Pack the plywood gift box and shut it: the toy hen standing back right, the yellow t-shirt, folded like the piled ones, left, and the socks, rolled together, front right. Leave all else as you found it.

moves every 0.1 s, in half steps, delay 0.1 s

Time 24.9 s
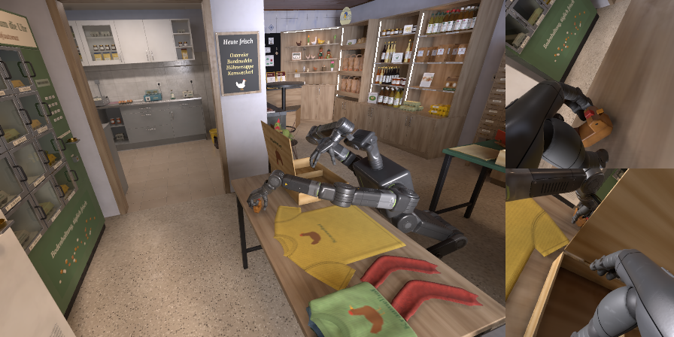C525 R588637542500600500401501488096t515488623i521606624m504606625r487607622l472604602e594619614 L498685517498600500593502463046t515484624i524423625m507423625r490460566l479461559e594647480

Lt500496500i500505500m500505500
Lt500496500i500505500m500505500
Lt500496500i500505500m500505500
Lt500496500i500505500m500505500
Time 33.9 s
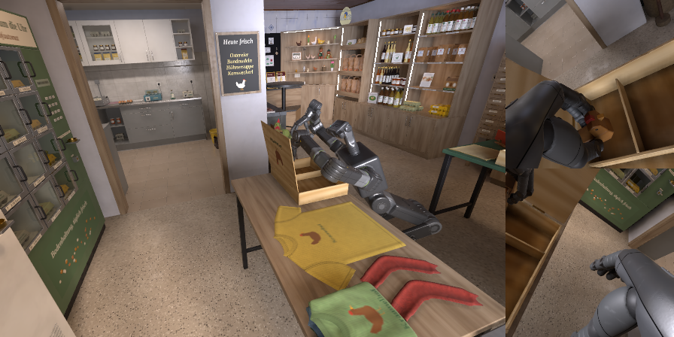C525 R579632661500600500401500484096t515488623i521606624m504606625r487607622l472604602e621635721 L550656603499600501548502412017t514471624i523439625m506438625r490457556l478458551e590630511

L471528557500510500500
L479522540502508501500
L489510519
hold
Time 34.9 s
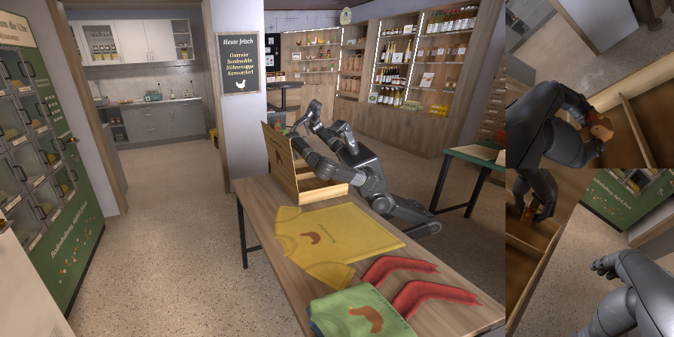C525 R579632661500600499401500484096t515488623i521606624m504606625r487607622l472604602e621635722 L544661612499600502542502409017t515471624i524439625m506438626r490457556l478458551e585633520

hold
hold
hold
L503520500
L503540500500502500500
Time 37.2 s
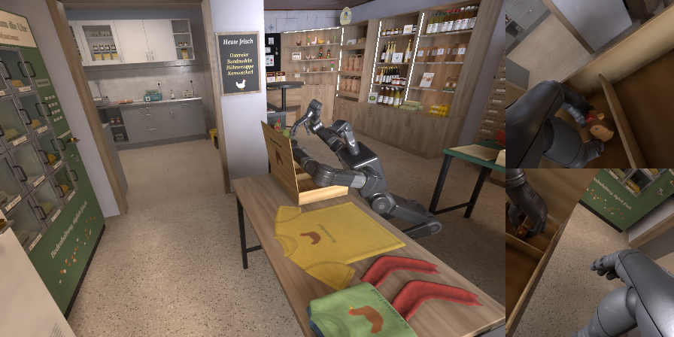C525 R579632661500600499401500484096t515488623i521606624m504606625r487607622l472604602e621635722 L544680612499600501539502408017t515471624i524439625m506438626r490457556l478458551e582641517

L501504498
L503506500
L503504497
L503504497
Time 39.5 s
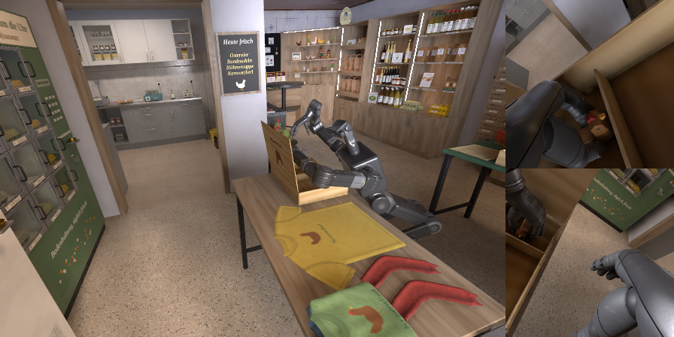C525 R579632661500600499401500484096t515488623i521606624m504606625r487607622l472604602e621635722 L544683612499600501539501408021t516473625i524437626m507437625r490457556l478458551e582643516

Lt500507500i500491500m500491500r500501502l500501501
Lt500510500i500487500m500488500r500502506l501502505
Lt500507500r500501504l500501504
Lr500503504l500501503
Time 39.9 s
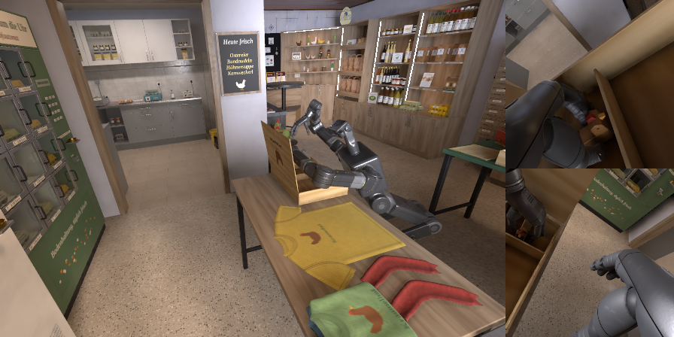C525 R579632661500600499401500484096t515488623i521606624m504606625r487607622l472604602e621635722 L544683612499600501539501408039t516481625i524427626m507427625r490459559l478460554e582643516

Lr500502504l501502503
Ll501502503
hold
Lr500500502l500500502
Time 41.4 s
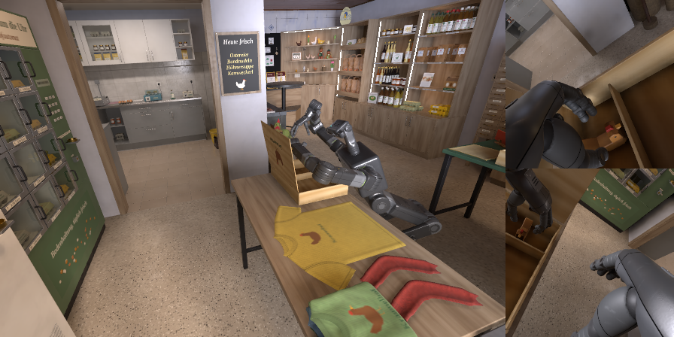C525 R579632661500600499401500484096t515488623i521606624m504606625r487607622l472604602e621635722 L545666612499600502542502409044t515483625i524423626m507424626r490460566l478461560e584635518

L523422482500474500500
L526430475500470500500
L534436466500466500500
L542442459500466500500
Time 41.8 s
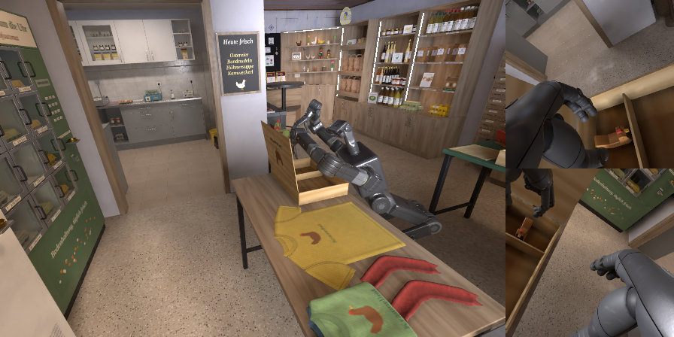C525 R579632661500600499401500484096t515488623i521606624m504606625r487607622l472604602e621635722 L550651607499600502559502420044t515483625i524423626m507424626r490460566l478461560e591625516

L550452450500466500500
L552460447500468500500
L547472450500474500500e527490465
L538482461500480500500e516498474
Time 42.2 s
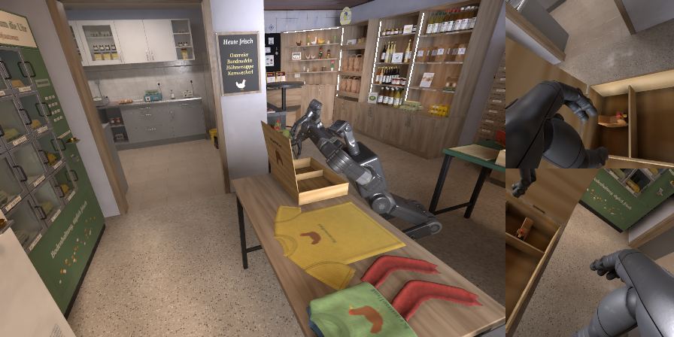C525 R579632661500600499401500484096t515488623i521606624m504606625r487607622l472604602e621635722 L560643598498600502575503434044t515483625i524423626m507424626r490460566l478461560e599619508

L522494477
L511496491498496499500
hold
hold
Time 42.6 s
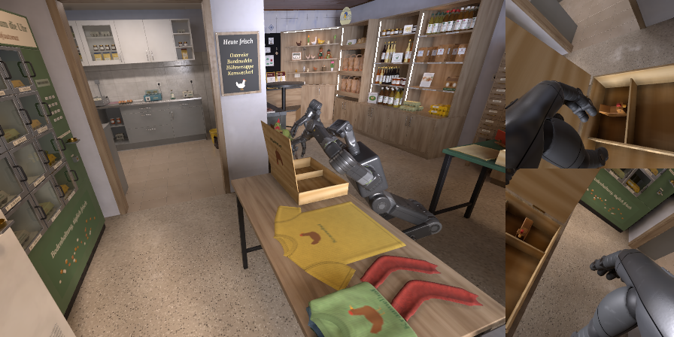C525 R579632661500600499401500484096t515488623i521606624m504606625r487607622l472604602e621635722 L562643595498600501579502438044t515483625i524423626m507424626r490460566l478461560e600619506

hold
L501498498
R503496497
R507486498e488498495 L504486498500500503500e487508503
R510468498500500503500e484488492 L508468499e479508509
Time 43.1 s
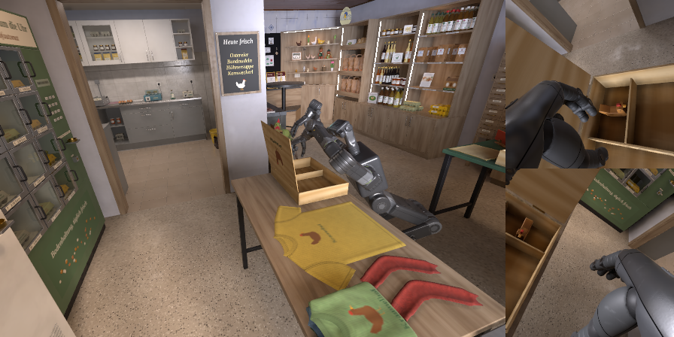C525 R579632661500600500401500484096t515488623i521606624m504606625r487607622l472604602e620635721 L562642595498600501579502438044t515483625i524423626m507424626r490460566l478461560e599620506

R510450498e486474488 L511448499500500503500e478498513
R508442496e490462487 L510440498e484488516
R506436499e493456486 L505436497e490482518
R501450498e501462490 L501450498500500500500e494480513
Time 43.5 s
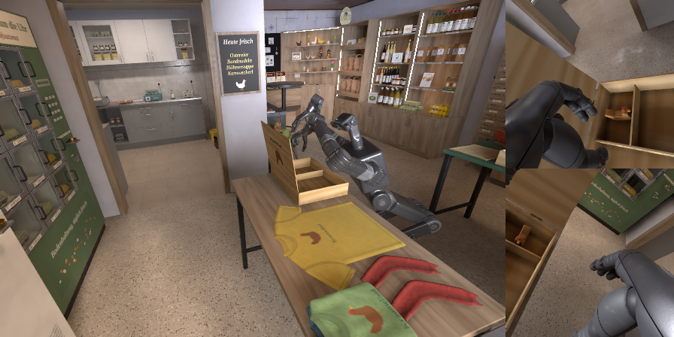C525 R581620661499600499401499484096t515488623i521606624m504606625r487607622l472604602e619628719 L564630595497600501579503438044t515483625i524423626m507424626r490460566l478461560e597617509

R498456499e504462493 L498458499e498478512
R500454497e508460494 L498456499e501474511
R501456498e508462494 L501458498e502476510
R500464497e507468495 L501464498e501482508
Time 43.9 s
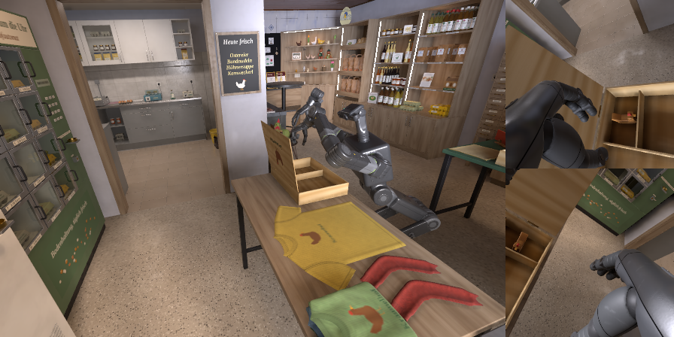C525 R581611661499600499401499484096t515488623i521606624m504606625r487607622l472604602e620620717 L564622595497600501579503438044t515483625i524423626m507424626r490460566l478461560e597612511

R497464497e507466495 L498464499e501480511
R497460497e507464495 L497460497e501480514
R498464499500500500500e507466495 L497466497501500498500e501486514
R497474497e507474498 L497476497e498494514
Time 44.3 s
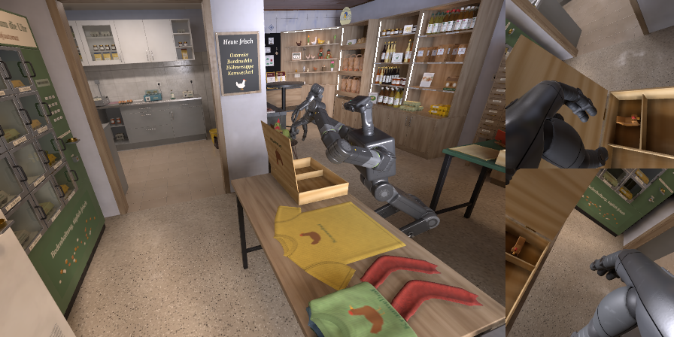C525 R580604661499600499401499484096t515488623i521606624m504606625r487607622l472604602e621613716 L563614595497600501579503438044t515483625i524423626m507424626r490460566l478461560e597608514

R496490499501500498500e501488498 L496492499500500497500e493510515
R497500497 L497502497e491514514
R498502499
hold
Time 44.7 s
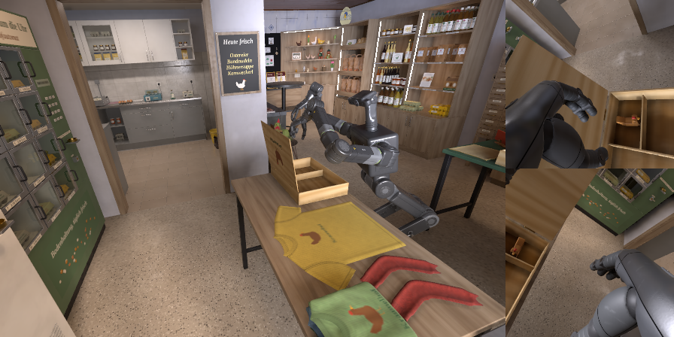C525 R578604661500600500401500483096t515488623i521606624m504606625r487607622l472604602e622611716 L562614595499600501579502438044t515483625i524423626m507424626r490460566l478461560e596610516

hold
hold
L504496498 B499501500
B498507498
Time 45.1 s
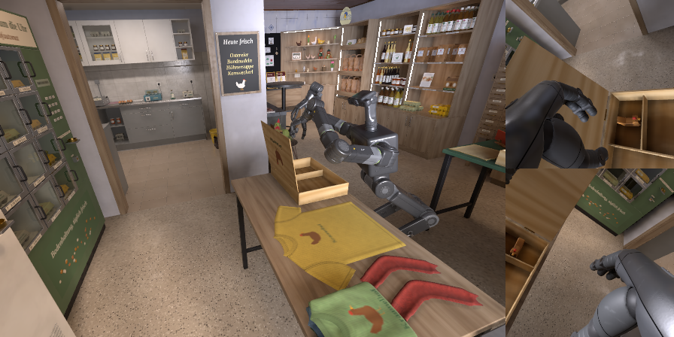C525 R579604661500600500401500484096t515488623i521606624m504606625r487607622l472604602e622611716 L562614595498600501579502438044t515483625i524423626m507424626r490460566l478461560e596610516

B496515496
R504494493500500500500 B493524494
B490531492
B488539490
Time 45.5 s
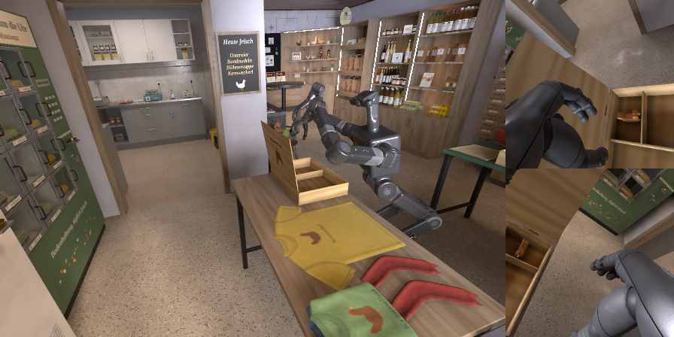C525 R582604654500600500401500485096t515488623i521606624m504606625r487607622l472604602e626611708 L565614588499600501578502437044t515483625i524423626m507424626r490460566l478461560e598610508

B487546488
B485552487
B484557485
B482562484
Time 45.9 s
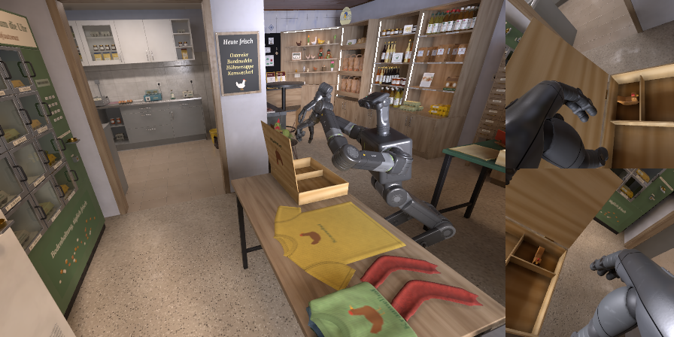C525 R590604637500600500401500489096t515488623i521606624m504606625r487607622l472604602e636611689 L570614571499600501575502434044t515483625i524423626m507424626r490460566l478461560e600610490

B481565483
B480568482
B480569482
B480571482
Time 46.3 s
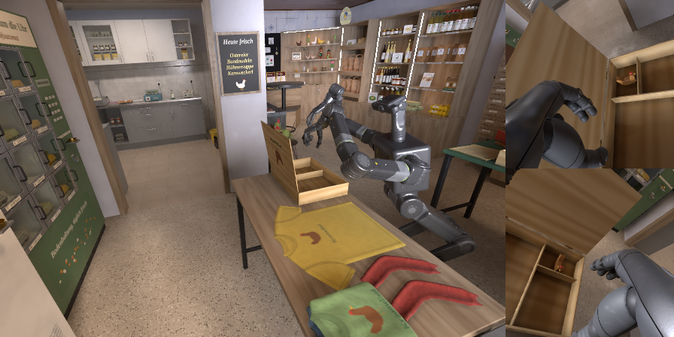C525 R600603613500600500400500494096t515488623i521606624m504606625r487607622l472604602e648611663 L577614549499600501572502430044t515483625i524423626m507424626r490460566l478461560e602610466

B480570482
R501498496 B481568483
B481566483
B482561484
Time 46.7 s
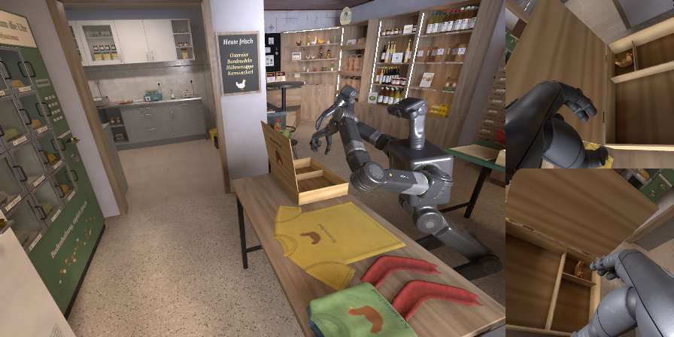C525 R608604588500600500400500499096t515488623i521606624m504606625r487607622l472604602e659611636 L581614525499600501568502427044t515483625i524423626m507424626r490460566l478461560e602610442

B483556485
B485552486
B487545489
B489538491
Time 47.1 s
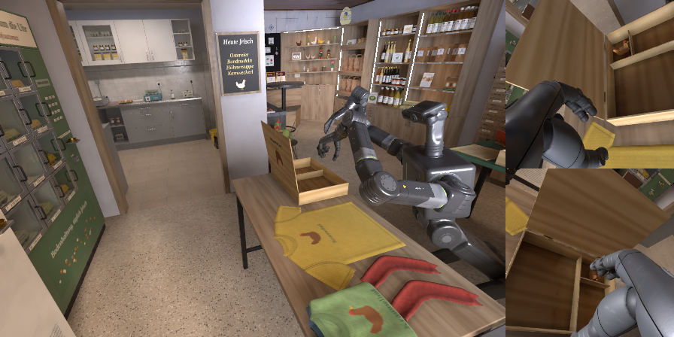C525 R614603569500600500400500503096t515488623i521606624m504606625r487607622l472604602e667611615 L585614507499600502565502424044t515483625i524423626m507424626r490460566l478461560e602610423

B491531492
B493523493
B496515496
hold
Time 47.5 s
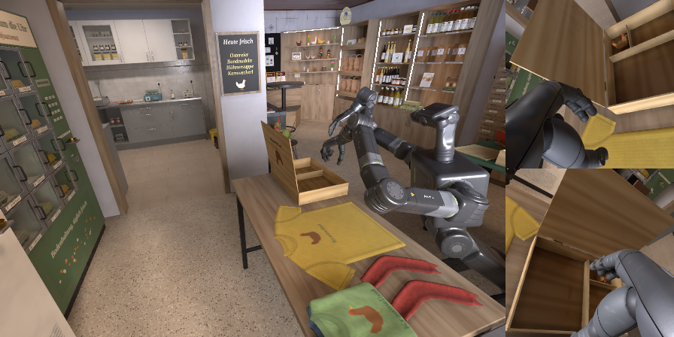C525 R616603559500600500400500505096t515488623i521606624m504606625r487607622l472604602e670611605 L586614498499600502563502423044t515483625i524423626m507424626r490460566l478461560e602610414

hold
hold
hold
hold
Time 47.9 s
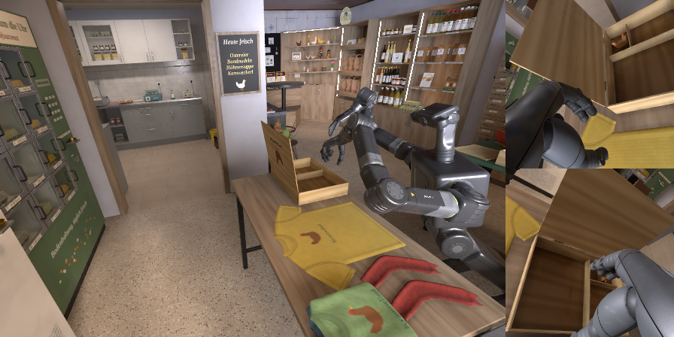C525 R616604560500600499400500505096t515488623i521606624m504606625r487607622l472604602e670611604 L585614499499600501563502423044t515483625i524423626m507424626r490460566l478461560e602610414

hold
hold
hold
hold
Lt499501500i500499500
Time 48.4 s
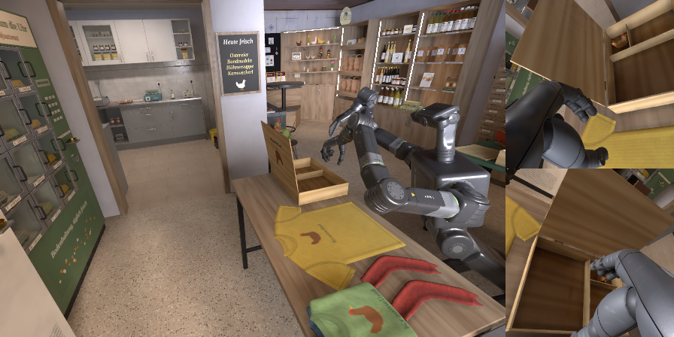C525 R616604560500600500400500505096t515488623i521606624m504606625r487607622l472604602e670611604 L586614499499600501564502423044t515483625i524423626m507424626r490460566l478461560e602610414

Lt499506500i500493501m499496500r500501504l501500501
Lt499516501i499482501m499486501r499501521l502504510
Lt500524500i498479500m498478501r497477548l500493535
Lt501523498i497482498m498477500r497449551l495462547
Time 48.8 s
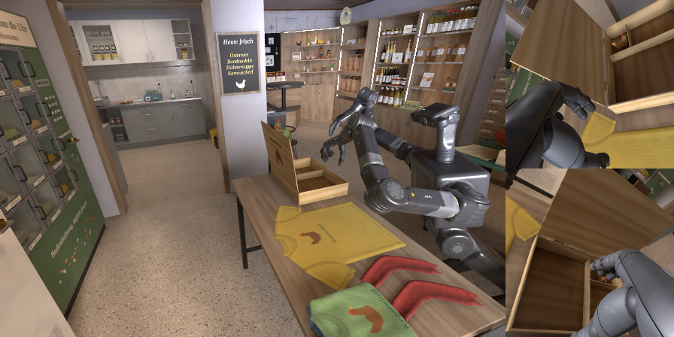C525 R616604560500600500400500505096t515488623i521606624m504606625r487607622l472604602e670611604 L586614499499600501563502423074t514498626i523406627m506411627r489460591l480465574e602610414

Li498488497m498483498r498437532l491434530
Lr500454508l493448509
Lt500502499m500496499r501480498l498472495
Lr500492498l500490495
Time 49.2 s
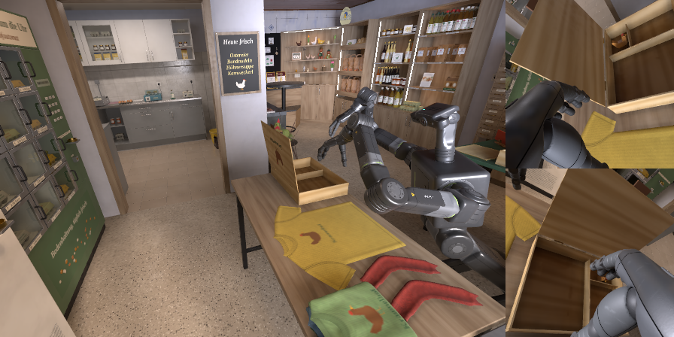C525 R616604560500600500400500505096t515488623i521606624m504606625r487607622l472604602e670611604 L586614499499600501563502423096t516511623i521395624m504394625r488396623l472402605e602610414

L492502491t499496501i500509501m500506500r500503499l501512504
L471512478500504500500t499491501i500515501m500512500r500509500l500509504
L447524464500506500500t500485501i500515501m500513500r500511500l500510503
L426536454500508500500t500486500i500512500m500513500r500511500l500503500
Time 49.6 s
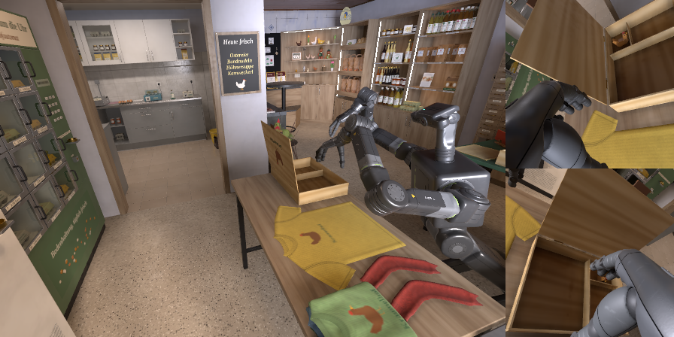C525 R616604560500600500400500505096t515488623i521606624m504606625r487607622l472604602e670611604 L580616496499600501562502421081t515503624i521409625m504404625r488403622l473412610e601613411

L415546449500510500500t500488500i500506500m500512500r500511500l500502500
L413552451500510500500t500494500i500505500m500505500r500510500l499499499
L418554455500510500500t500495500m500505500r500504500l499497498
L420556459500510500500t500495500i500503500m500500501r500503500l499497498
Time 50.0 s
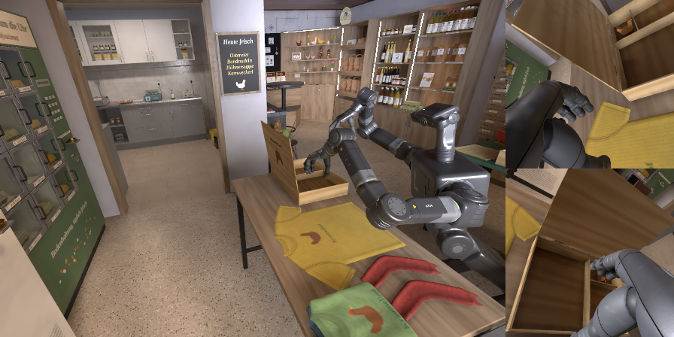C525 R616604560500600500400500505096t515488623i521606624m504606625r487607622l472604602e670611604 L563627486499600501556501417061t515491624i521416625m504414625r488415622l473418611e601622405

L421560463498510499500t500499500i500501500m500501500r500501500l499493498
L423564467498510499500m500501500l499496499
L425566474499510502500t500501500
L428568477499510502500l499499499
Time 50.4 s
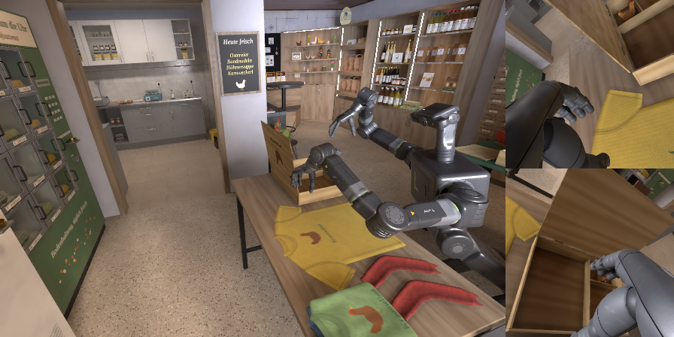C525 R616604560500600500400500505096t515488623i521606624m504606625r487607622l472604602e670611604 L547640479501600500550500413058t515490624i521417625m504416625r488416622l473416611e601628405

L431570479499510502500l499498499
L432578485502508501500e495522525
L434582489502508501500
L435586493500508500500
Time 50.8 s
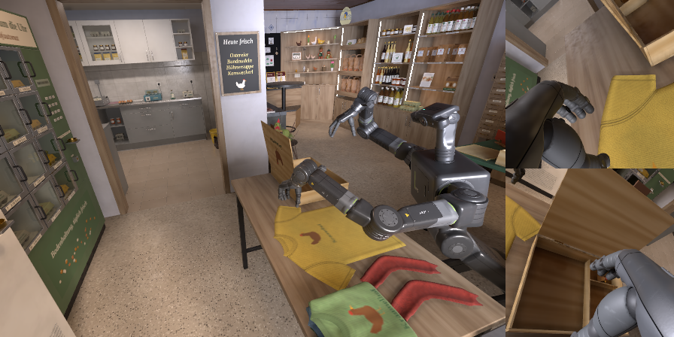C525 R616603560500600500400500505096t515488623i521606624m504606625r487607622l472604602e670611604 L533655476500600500545500411058t515490624i521417625m504416625r488416622l473417611e600633410

L444580498499508502500
L457566501
L473542501500502503500
hold
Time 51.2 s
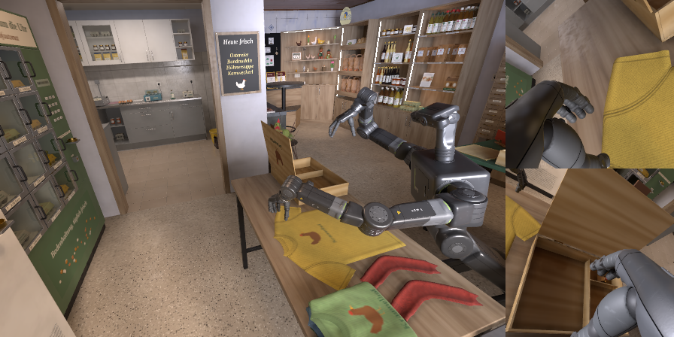C525 R616604560500600500400500505096t515488623i521606624m504606625r487607622l472604602e670611604 L523669476500600500541500409058t515490624i521417625m504416625r488416622l473417611e599636420

L498502499
hold
hold
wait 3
L506496499
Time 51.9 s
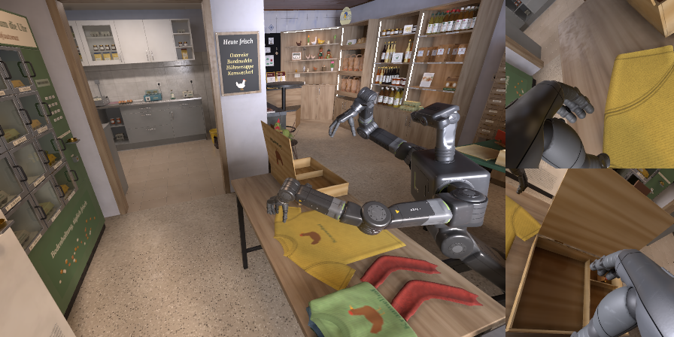C525 R616604560500600500400500505096t515488623i521606624m504606625r487607622l472604602e670611604 L523670476500600500541500409058t515490624i521417625m504416625r488416622l473417611e599636420

hold
hold
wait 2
R503498497
R502500491497500500500
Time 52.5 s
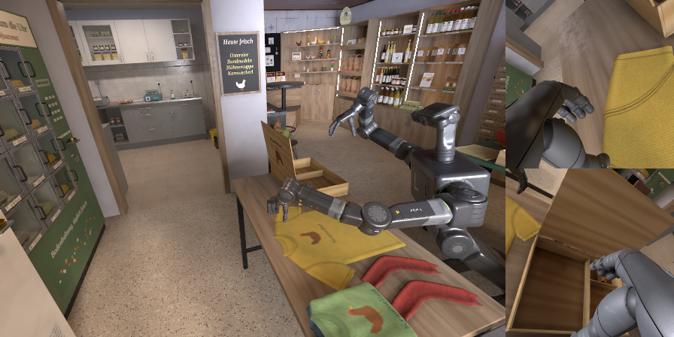C525 R616604560500600500400500505096t515488623i521606624m504606625r487607622l472604602e670611604 L523670476500600500541500409058t515490624i521417625m504416625r488416622l473417611e599636420

R502502486491498498500
R502506478486496498500e505504504
R503508471481496497500e506508505
R504508464475496495500e508508506
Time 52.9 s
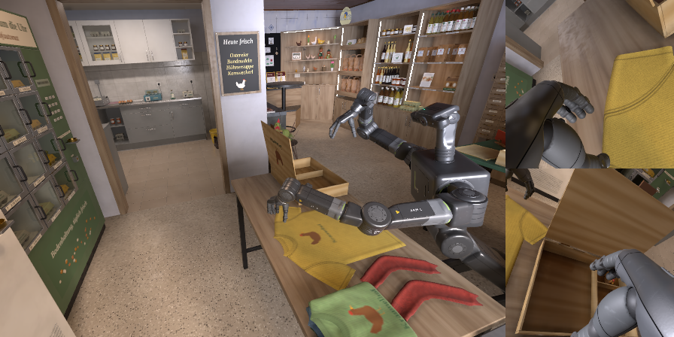C525 R616605556502600491400502503096t515488623i521606624m504606625r487607622l472604602e671612605 L523670476500600500541500409058t515490624i521417625m504416625r488416622l473417611e599637420

R505508457470496493500e506508505
R507508451464496490500e514508509
R512506442458496488500e515510510
R516502438450496485500e515514510
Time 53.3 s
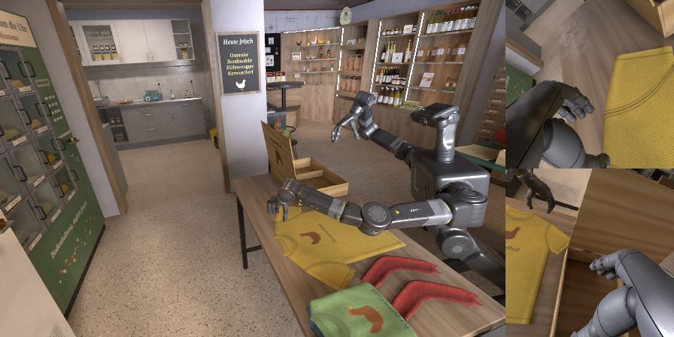C525 R618607545509594468400509499096t515488623i521606624m504606625r487607622l472604602e673613606 L523670476500600500541500409058t515490624i521417625m504416625r488416622l473417611e599636420

R521496434444498479500e512520510
R524488434438500474500e515518510
R525478435433504468500e519516511
R526464438430506462500e524514512
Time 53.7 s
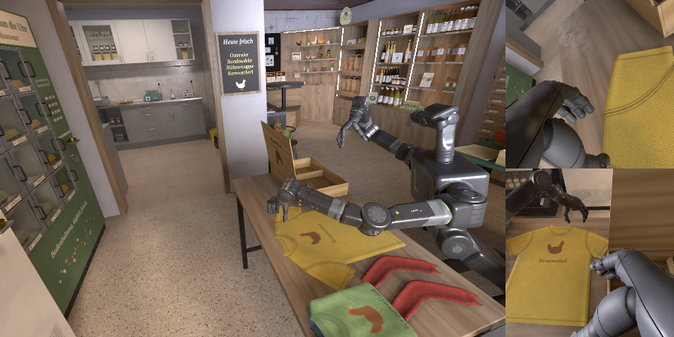C525 R622604531523571433403524492096t515488623i521606624m504606625r487607622l472604602e676616609 L523670476500600500541500409058t515490624i521417625m504416625r488416622l473417611e599637420

R525452442424508454500e522516511
R520440451419510448500e524520512
R510430466415514439500e528520513
R497420485413516433500e527522512
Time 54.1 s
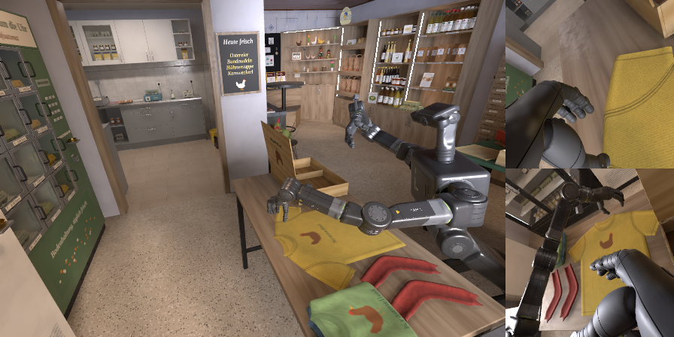C525 R626591520533515407416549478096t515488623i521606624m504606625r487607622l472604602e681619611 L523670476500600500541500409058t515490624i521417625m504416625r488416622l473417611e599637420

R483414504409518424500e528518510 L501496498
R468414526406518419500e532520511
R452420548404516415500e531518510
R438428568401516412500e528516507
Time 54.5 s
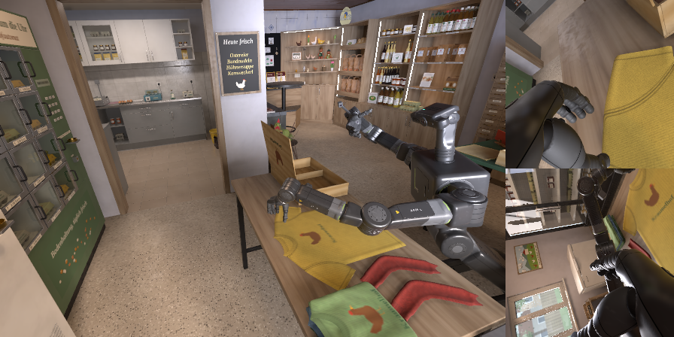C525 R620572525510444418444566449096t515488623i521606624m504606625r487607622l472604602e687623613 L523670476500600500541500409058t515490624i521417625m504416625r488416622l473417611e599636420

R429440582401516412500e523518506
R427452587403514416500e515518504
R431464588403512419500e509514502
R439478576408510426500e502512501
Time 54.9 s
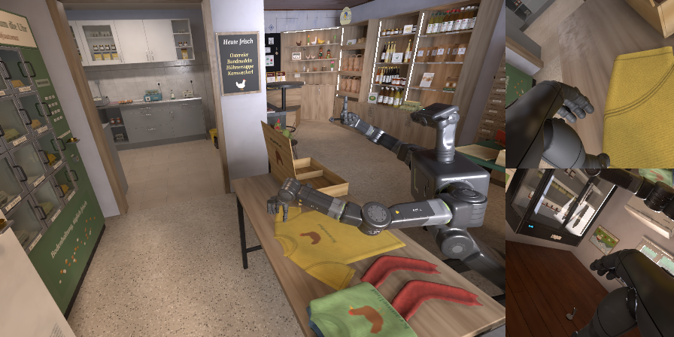C525 R603561545458414471472543414096t515488623i521606624m504606625r487607622l472604602e691626614 L523670477500600500541500409058t515490624i521417625m504416625r488416622l473417611e599637420

R448492559419508432500
R452512538424504431500
R454532514433498428500e467510493
R452558489441494424500e458508491
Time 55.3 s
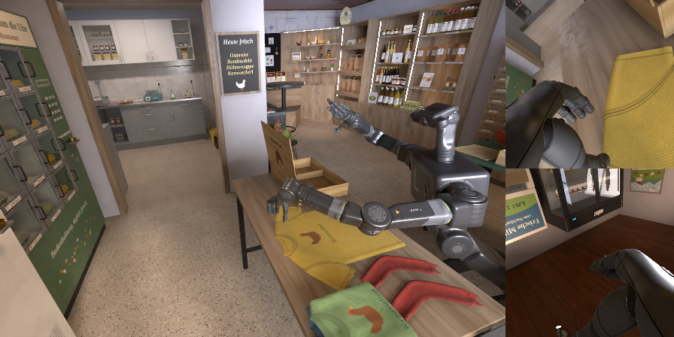C525 R591564555420441513481504402096t515488623i521606624m504606625r487607622l472604602e688628613 L523670477500600500541500409058t515490624i521417625m504416625r488416622l473417611e599636420

R454584462452488421500e453498487
R461606441460484414500e452494486
R471620426468480411500
R487630416475480411500
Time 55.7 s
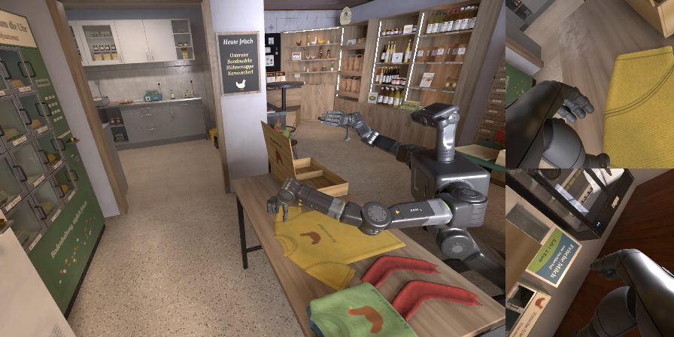C525 R582586545401499513487484402096t515488623i521606624m504606625r487607622l472604602e679627611 L523670477500600500541500409058t515490624i521417625m504416625r488416622l473417611e599636420

R505630413481480414500
R525626414488480414500e456484481
R541618420494480417500e461476481
R553606427497482422500e464478480
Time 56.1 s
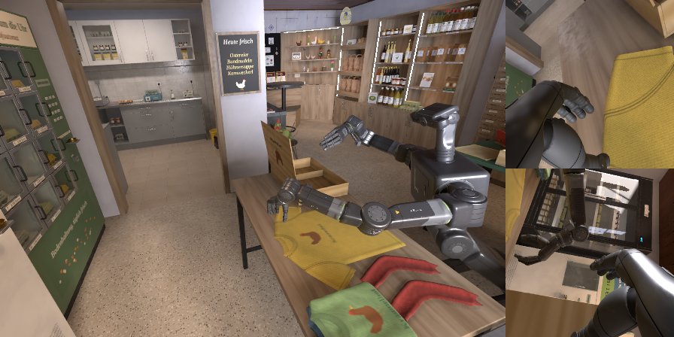C525 R586614528417555499490482402096t515488623i521606624m504606625r487607622l472604602e670624607 L523670476500600500541500409058t515490624i521417625m504416625r488416622l473417611e599637420

R564592436501484428500e462480476
R569580446504484430500e465482479
R571564455506484437500e470480480
R572552464506486443500e473482480
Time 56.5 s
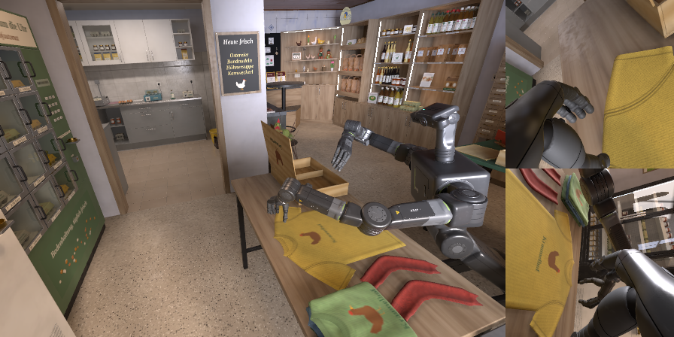C525 R600632517452588493493489401096t515488623i521606624m504606625r487607622l472604602e664620603 L523670476500600500541500409058t515490624i521417625m504416625r488416622l473417611e599637420

R571542471510488448500e477484484
R564530480509488455500e479484482
R555522484508490460500e482486485
R549516489507490467500e482492485
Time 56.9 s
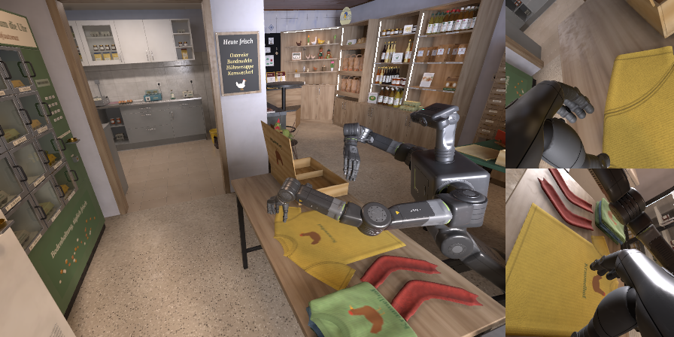C525 R614640513483599496499496400096t515488623i521606624m504606625r487607622l472604602e660616600 L523670476500600500541500409058t515490624i521417625m504416625r488416622l473417611e599636420

R542512491506492474500e486494488
R532508493504494480500e489496491
R522502495504496485500
R514500499
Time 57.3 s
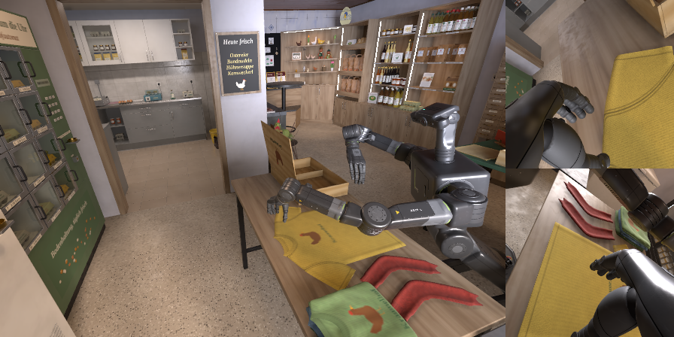C525 R621642511499600499503499400096t515488623i521606624m504606625r487607622l472604602e658615598 L523670476500600500541500409058t515490624i521417625m504416625r488416622l473417611e599636420

hold
hold
R501498498500500500500
hold
hold
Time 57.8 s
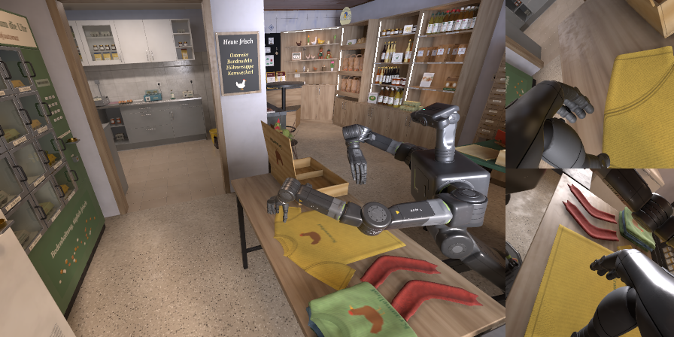C525 R622642511500600500504500400096t515488623i521606624m504606625r487607622l472604602e658615598 L523670476500600500541500409058t515490624i521417625m504416625r488416622l473417611e599636420

R504512498500498500500t500505501i500495501m500494500r500495500l500496502 L503502500500502500500
R507526495500496500500t500511501i500489501m500489500r500489500l500492504 L504508501
R508542494500494500500t500511501i500488501m500488500r500488500l500492504 L504514501500502500500
R509550492500492500500t500512500i500488500m500488500r500488500 L506516499500502500500
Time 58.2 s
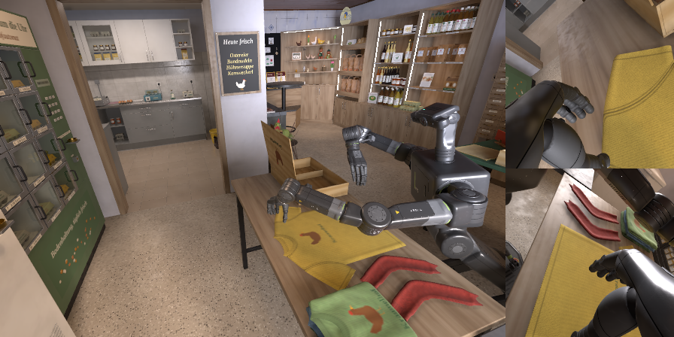C525 R622646511500600500505500400087t515496624i521597626m504598625r488599622l472599605e657618598 L523671477500600500540500408058t515490624i521417625m504416625r488416622l473417611e599637420

R511556491500490500500t500512500i500489500m500488500r500488500l501494503 L506516499500504500500
R512558492500490500500t500504500i500499500m500499500r500494500l501493503e496528502 L507518501
R509556492500490500500t500516500i500492500m500496500r500494500l500491502e494522498 L506518502500504500500
R508556494498490499500t500503500i500497500m500496500r500497500l500494501 L506518499
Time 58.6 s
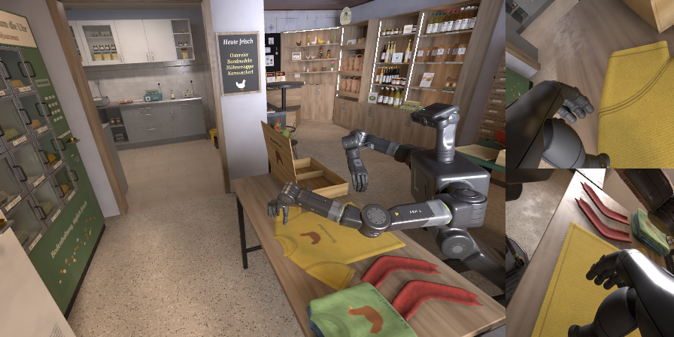C525 R624658509500600500512500401067t515507624i521588626m504589625r488587622l473591609e656623598 L524675477500600500538500408058t515490624i521417625m504416625r488416622l473417611e599640420

R507556495500490500500t500510500i500494500m500496500 L504516501
R507558495500492500500t500496500i500500499 L506518499500502500500
R505556497500494500500t500497500m500499500 L507518501500504500500
R505556497500496500500i500501500 L507518501500504500500
